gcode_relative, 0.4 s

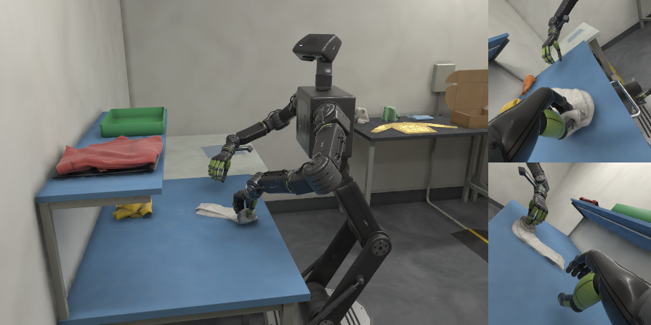R 433 -180 892, 21 44 -87, 36 80 49, 42, tips 15 18 125, 21 75 125, 4 76 125, -13 76 122, -28 78 110. L 335 152 866, 5 -16 -99, -31 94 -17, 2, tips 13 -43 122, 22 -59 126, 4 -60 126, -13 -53 122, -27 -54 110. Base. Camera 446 1651 1574, -6 -95 -31, -100 7 -1

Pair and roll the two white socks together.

T1 G91 G1 X0.0 Y0.0 Z0.0 A0.0 B0.0 C0.0 S42.1
T2 G91 G1 X3.0 Y-6.2 Z10.1 A14.3 B4.7 C0.7 S0.0
T2 M100 (thumb) 0.5 1.0 0.2
